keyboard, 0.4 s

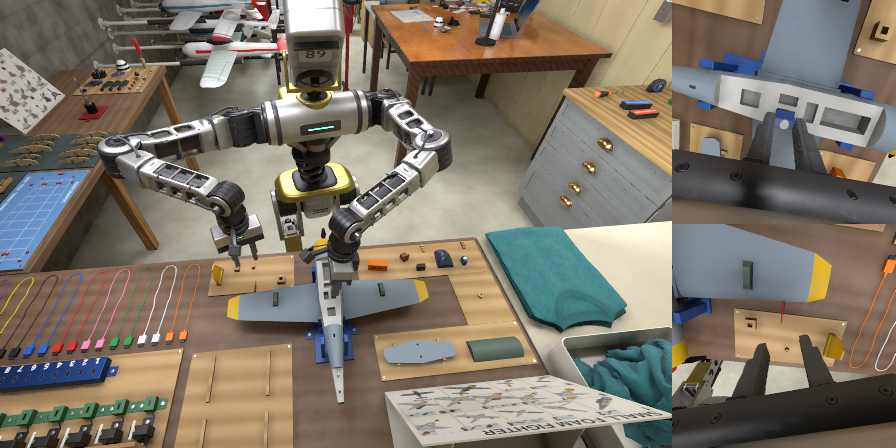R -235 675 519, 0 100 0, -90 0 -44, 36. L -3 714 458, -12 99 -10, -11 9 99, 22. Base. Camera 851, 0 72 69, 100 0 0

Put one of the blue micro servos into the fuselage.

L> f6 x21
